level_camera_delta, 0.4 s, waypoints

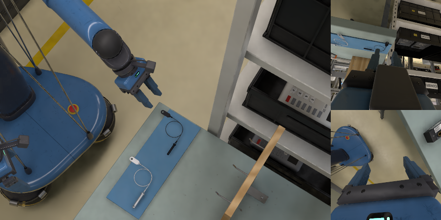R -381 1278 357, 22 98 -2, 48 -12 -87, 94. L -36 1339 590, 50 80 -33, 55 0 84, 36. Base. Camera 1410, 0 92 38, 100 0 0

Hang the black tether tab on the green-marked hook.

R500500500 L510515495500500500496 B500500500
